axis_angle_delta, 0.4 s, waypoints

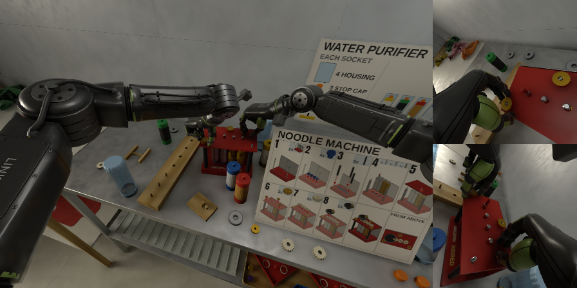R 606 -104 990, 11 15 -98, 60 78 18, 11, tips 15 34 124, 24 60 126, 7 61 125, -10 40 66, -22 39 59. L 568 48 987, 0 -1 -100, -74 -67 0, 30, tips 14 -24 124, 24 -69 125, 7 -69 125, -10 -40 66, -21 -39 60. Base. Head 1 43. Camera 102 -1 1405, 73 2 -68, 2 -100 0

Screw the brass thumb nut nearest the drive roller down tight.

right position: -0.1 0.1 -1.6; rotation: -0.59 0.65 0.49 0.4; gripper: 1.8; thumb: -0.1 -0.6 0.2; index: 0.0 0.0 0.0; middle: 0.0 0.0 0.1; ring: 0.0 0.0 0.1; little: 0.1 -0.1 0.0
left position: 0.1 0.0 -0.1; rotation: -0.03 0.12 -0.99 0.9; gripper: 2.1; thumb: 0.1 -0.5 0.0; index: 0.0 0.5 0.0; middle: 0.0 0.4 0.0; ring: 0.0 0.0 -0.1; little: 0.0 0.0 -0.1
base: 0.0 0.0 0.0
